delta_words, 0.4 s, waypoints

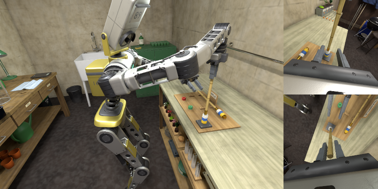R 342 294 677, 0 100 0, 69 0 73, 24. L 307 412 762, 33 42 -84, -93 0 -37, 40. Base. Camera 627, -3 49 87, 100 7 0

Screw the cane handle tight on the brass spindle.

R right 0 ccw 53 L right 0 tipaway 0 B500500500
